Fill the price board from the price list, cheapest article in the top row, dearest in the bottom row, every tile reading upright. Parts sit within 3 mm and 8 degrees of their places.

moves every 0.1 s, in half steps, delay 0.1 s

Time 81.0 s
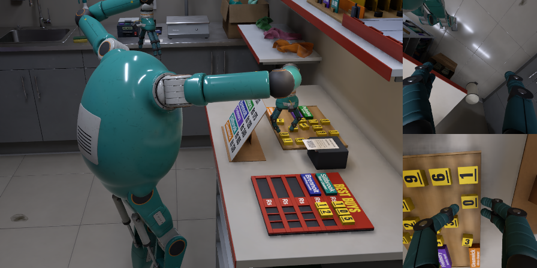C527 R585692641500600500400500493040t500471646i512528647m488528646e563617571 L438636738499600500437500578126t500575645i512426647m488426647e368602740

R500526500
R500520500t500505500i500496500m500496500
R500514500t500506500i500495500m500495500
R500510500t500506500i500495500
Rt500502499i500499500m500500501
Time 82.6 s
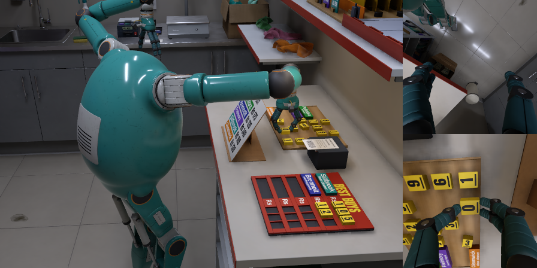C527 R585690637500600500400500493032t500476645i512525646m488525646e563617569 L438636738499600500437500578126t500575645i512426647m488426647e368602740

R507452396
R510454385502500500500
R509458381
R509470379502498498500
R508484378
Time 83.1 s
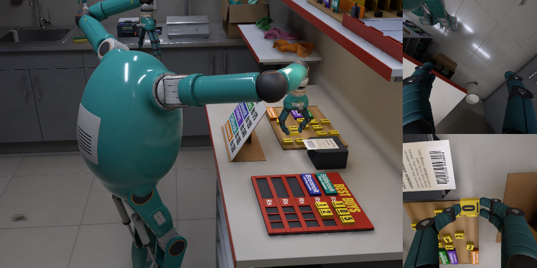C527 R587678608502600503400502493032t500476645i512525646m488525646e552609544 L438636738500600500437500578126t500575645i512426647m488426647e368602740

R510494375
R512500373502500500500
R510508373
R510514375500502498500
R510518377500500498500e444488462
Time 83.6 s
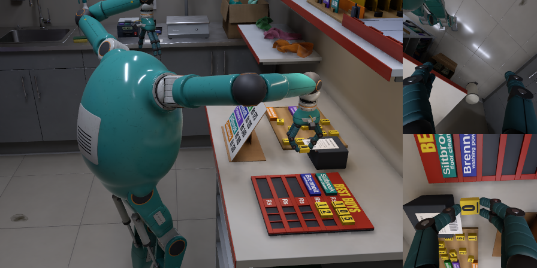C527 R590678573503600504400503492032t500476645i512525646m488525646e534604525 L438636738500600500437500578126t500575645i512426647m488426647e368602740

R510518375502500498500e449494467
R510518375
R510518375502500498500
R510518375
R510518375502500498500
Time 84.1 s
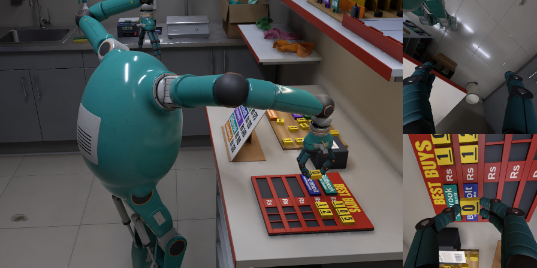C527 R592682543505600505400505493032t500476645i512525646m488525646e522602517 L438636738500600500437500578126t500575645i512426647m488426647e368603740

R512520375
R511520379502500498500e503512495
R509522398
R507522420
R504524445498500498500
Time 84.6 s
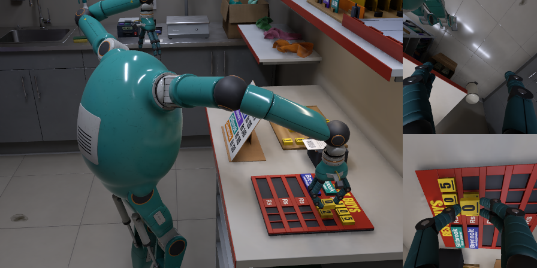C527 R594687510506600508400507493032t500476645i512525646m488525646e521603516 L438636738500600500437500578126t500575645i512426647m488426647e368602740

R503520467
R502512486
hold
hold
hold
R500510500
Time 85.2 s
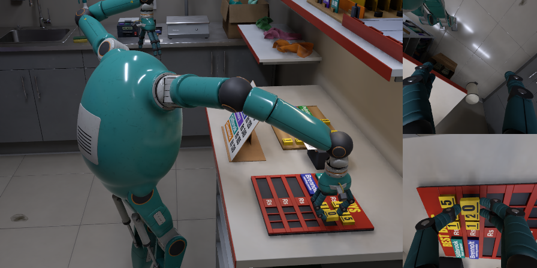C527 R595691502507600507401507493032t500476645i512525646m488525646e525605517 L438636738499600500437500578126t500575645i512426647m488426647e368602740

R500520500
R500520500
R500514500
R498508498
R497504496498500500500
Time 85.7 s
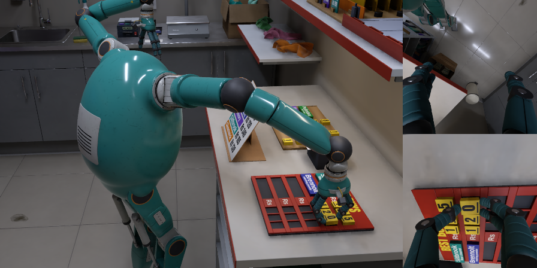C527 R595695502507600507401508493032t500476645i512525646m488525646e526606518 L438636738499600500437500578126t500575645i512426647m488426647e368602740

R500504500490500503500
R503506504485500506500
R502506502489500506500
hold
R500500500
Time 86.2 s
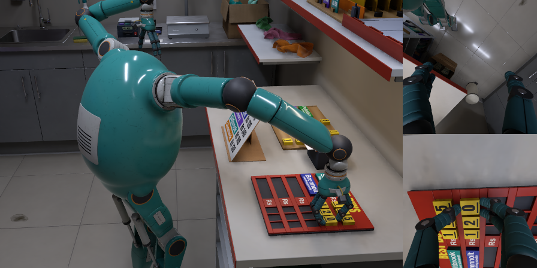C527 R595696502504600499400504492032t500476645i512525646m488525646e528606519 L438636738499600500437500578126t500575645i512426647m488426647e368602740

hold
Rt500506499i500495499m500495499
R500502500t500502500i500498500m500498500
Rt500499500i500501500m500501500
Rt500498500i500502500m500502500
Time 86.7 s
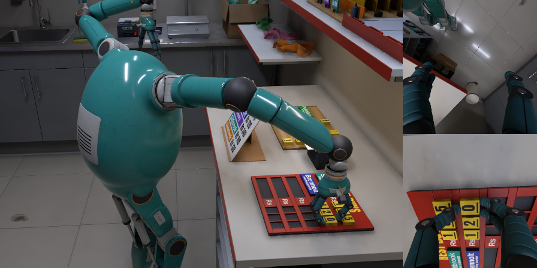C527 R595696502504600499400503492033t500475646i512525646m488525646e528606519 L438636738499600500437500578126t500575645i512426647m488426647e368602740

R500498500t500498499i500503500m500503500
R500484500
R501470504
R498464529t500498500
R495466561
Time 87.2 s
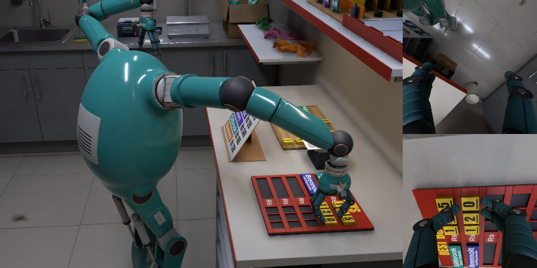C527 R595692503504600499400504492038t500473645i512528646m488528646e526605518 L438636738499600500437500578126t500575645i512426647m488426647e368602740

R492470594
R488474615500500502500e485496494
R488478627
R489482633
R489482633
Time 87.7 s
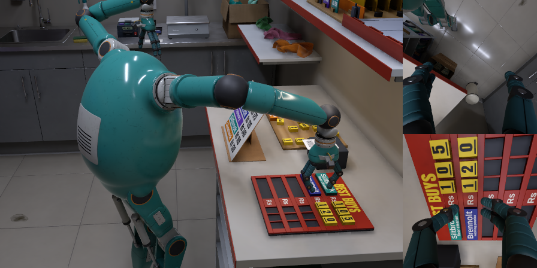C527 R593685532503600499400503492039t500471645i512528646m488528646e522603517 L438636738499600500437500578126t500575645i512426647m488426647e368603740

R489482633500500502500
R489482631
R489482631
R489482633
R487484633502500502500
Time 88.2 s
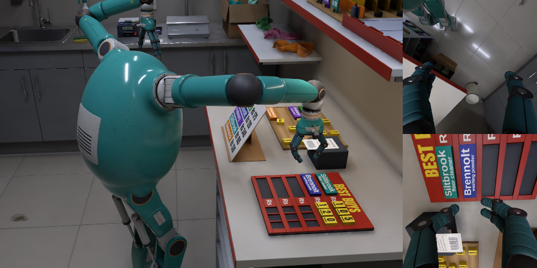C527 R590680568503600499400503492039t500471645i512528646m488528646e531604522 L438636738499600500437500578126t500575645i512426647m488426647e368603740

R489490633
R489496633e565512569
R489502635
R489504633
R489512631500500502500
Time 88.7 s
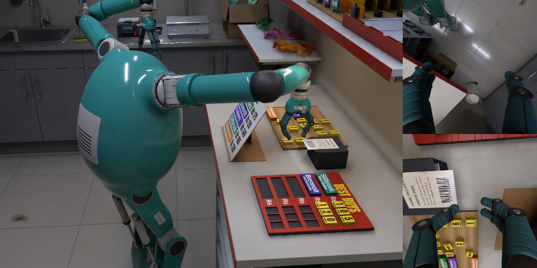C527 R587679605502600499400502492039t500471645i512528646m488528646e548607539 L438636738499600500437500578126t500575645i512426647m488426647e368602740

R489512633
R489514633e544514609
R489514633e535512614
R489514633502500500500e525516618
R487514633502500502500
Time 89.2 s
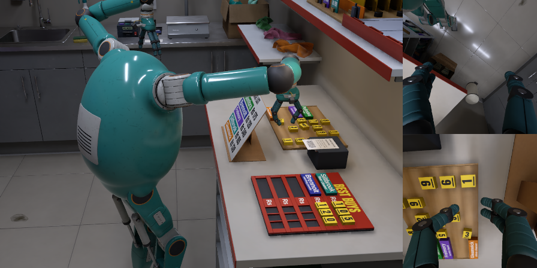C527 R584683641501600499400501492039t500471645i512528646m488528646e561612568 L438636738499600500437500578126t500575645i512426647m488426647e368602740

R489514633
R489516633
R489514633
R488514629
R490518611502500500500
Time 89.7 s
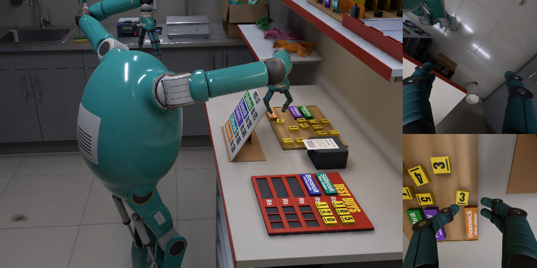C527 R581687677500600500400500492039t500471645i512528646m488528646e561618603 L438636738499600500437500578126t500575645i512426647m488426647e368602740

R493520588
R496522557
R499518535
R502512514
hold
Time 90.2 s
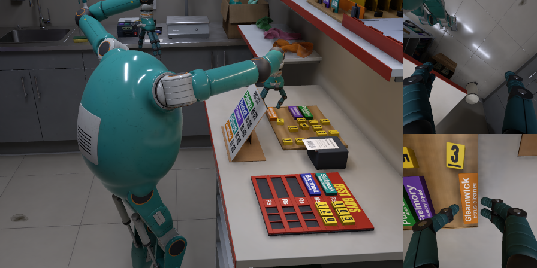C527 R580692695500600500400500492039t500471645i512528646m488528646e552625626 L438636738499600500437500578126t500575645i512426647m488426647e368602740

R502502500
R500500500
R500502500
R502510498
R502522498
R500526498
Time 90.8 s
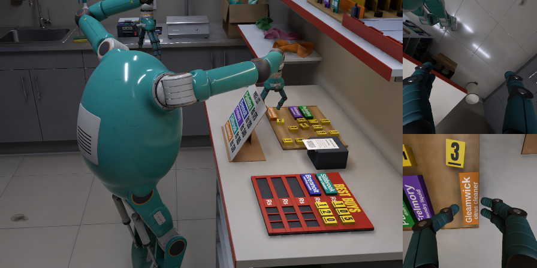C527 R580694695500600500400500492039t500471645i512528646m488528646e552625626 L438636738499600500437500578126t500575645i512426647m488426647e368602740

R500522500t500503500i500496500m500496500
R500514500t500504500i500495500
R500508500m500496500
R500504500t500501500i500495500m500496500
Rt500501500i500499500m500499500
Rt500505499i500497499m500497499
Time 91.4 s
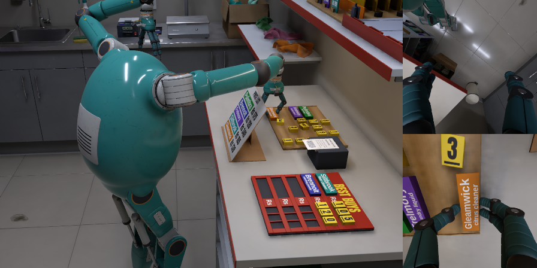C527 R580698695500600500400500492033t500474645i512524647m488524647e552628626 L438636738500600500437500578126t500575645i512426647m488426647e368602740

Rt500509497i500495498m500495498
Rt500508498
Rt500508498i500494499m500494499
R500498500
R500482500
R499464496
R500454474
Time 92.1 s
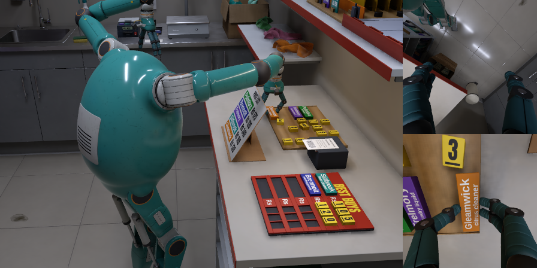C527 R580697695500600500400500492032t500475645i512524647m488524646e552627626 L438636738499600500437500578126t500575645i512426647m488426647e368602740

R500458443
R501470409500500498500
R499482385
R500492373500500500500
R499498371502500500500e519476368
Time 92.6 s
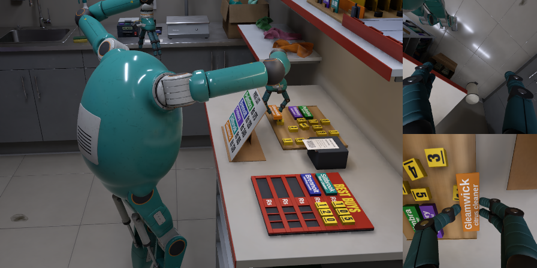C527 R580687673502600501400502492032t500475645i512524647m488524646e561619605 L438636738500600500437500578126t500575645i512426647m488426647e368602740

R499502369e507476368
R499502367500500500500
R499502369500500498500
R499498371
R499500371
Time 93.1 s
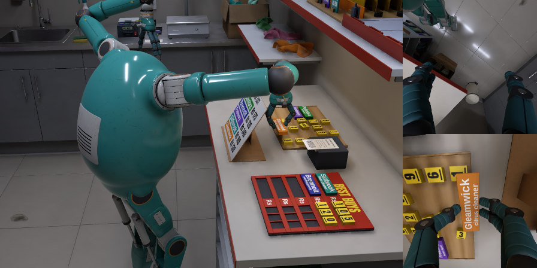C527 R579687638504600502400504493032t500475645i512524647m488524646e562613569 L438636738500600500437500578126t500575645i512426647m488426647e368602740

R499500369500500500500
R499500369500500498500
R499500371
R499502371
R499502371500500498500
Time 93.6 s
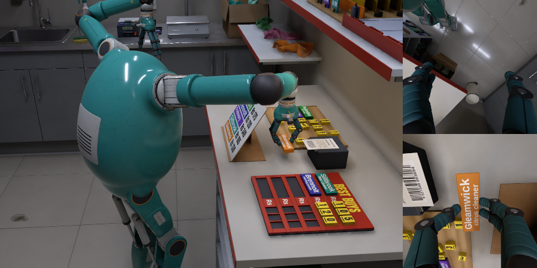C527 R579687605505600502400505493032t500475645i512524647m488524646e548609538 L438636738500600500437500578126t500575645i512426647m488426647e368602740

R499500371
R499500371
R499500371500500500500e417482445
R500502375500500498500
R501508393
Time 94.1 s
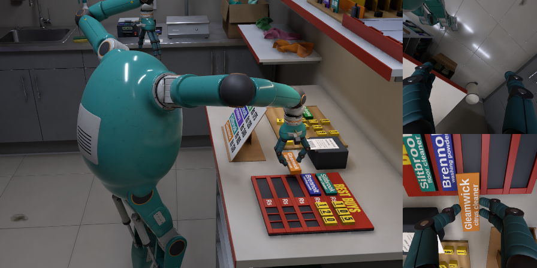C527 R578687566506600503400507493032t500475645i512524647m488524646e525603519 L438636738499600499437500578126t500575645i512426647m488426647e368602740

R499516413
R500520443500500500500
R499518468
R500512486500500498500
hold
